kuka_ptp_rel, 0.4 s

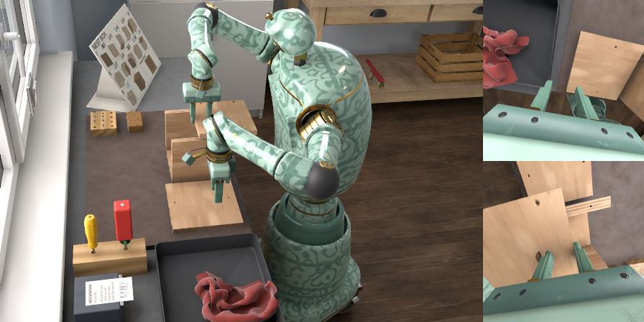R joints 131 10 -96 100 148 -103 26, 427 20 219, 2 0 -100, 100 5 2, 37. L joints 144 73 -116 122 145 -117 86, 419 344 186, 0 0 -100, 0 -100 0, 44. Torso joints 218. Base. Camera 623 1566 1215, -17 -79 -59, -98 17 6

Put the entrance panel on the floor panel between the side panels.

R: PTP_REL {A1 -3.36, A2 0.26, A3 -0.91, A4 -9.03, A5 -0.51, A6 -3.80, A7 -6.90}
R: GRIP(0.6)
